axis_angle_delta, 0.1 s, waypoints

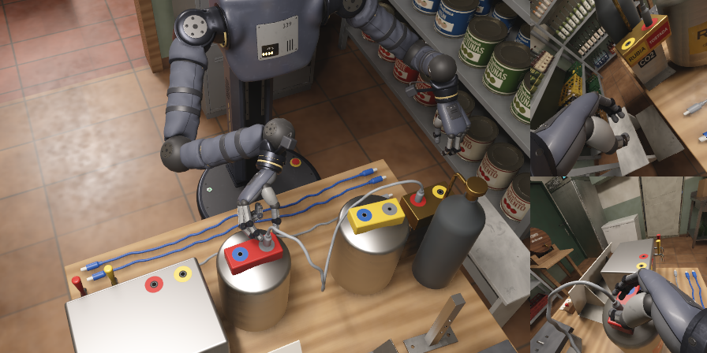R 666 -255 1100, 80 3 -60, 5 -100 1, 23, tips 15 28 124, 24 66 126, 6 66 125, -10 40 66, -21 39 60. L 507 341 958, 0 3 -100, -100 -1 0, 28, tips 15 -25 124, 24 -68 125, 6 -68 126, -10 -40 66, -22 -39 59. Base. Camera 1265 -515 2165, -56 23 -80, 38 93 1

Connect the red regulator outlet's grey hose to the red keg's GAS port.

right position: 0.1 0.1 0.3; rotation: -0.02 1.00 0.00 13.6; gripper: 2.4; thumb: 0.0 0.0 0.0; index: 0.0 0.0 0.0; middle: 0.0 0.0 0.0; ring: 0.0 0.1 -0.1; little: 0.0 0.1 -0.1
left position: 0.0 0.0 0.0; gripper: 2.8; thumb: 0.0 0.0 0.0; index: 0.0 0.0 0.0; middle: 0.0 0.0 0.0; ring: 0.0 0.0 0.1; little: 0.0 -0.1 0.0
base: 0.0 0.0 0.0
